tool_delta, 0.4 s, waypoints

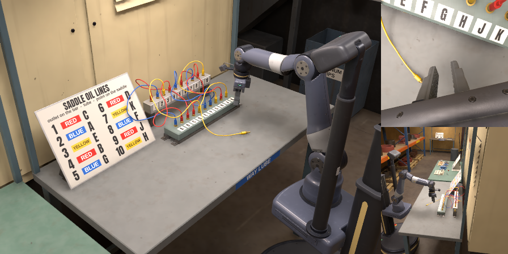R 198 967 1717, -10 99 2, 12 0 99, 24. Base. Camera 1937, 0 54 84, 100 0 0

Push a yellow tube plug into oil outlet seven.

R507413526497441476500 B500500500
